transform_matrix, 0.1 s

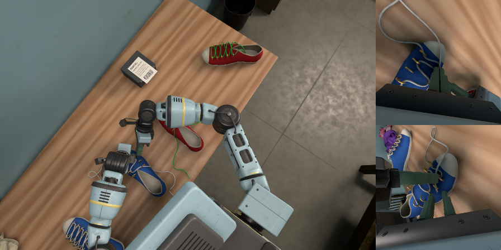R 568 -138 63, -20 70 -68, 65 -43 -62, 20. L 595 -99 72, 17 -14 -98, 46 -87 20, 1. Base. Camera 350 -181 1175, 10 -16 -98, -80 -60 1
right matrix: 0.731 0.654 -0.196 0.568 0.570 -0.427 0.702 -0.138 0.375 -0.625 -0.685 0.063; gripper: 0.020
left matrix: 0.874 0.457 0.166 0.595 0.479 -0.867 -0.138 -0.099 0.081 0.200 -0.976 0.072; gripper: 0.001
base: 0.000 0.000 0.000

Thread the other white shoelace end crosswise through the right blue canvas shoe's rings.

right matrix: 0.729 0.652 -0.208 0.568 0.583 -0.432 0.688 -0.135 0.359 -0.623 -0.695 0.061; gripper: 0.009
left matrix: 0.874 0.456 0.166 0.595 0.479 -0.867 -0.139 -0.099 0.080 0.201 -0.976 0.072; gripper: 0.000
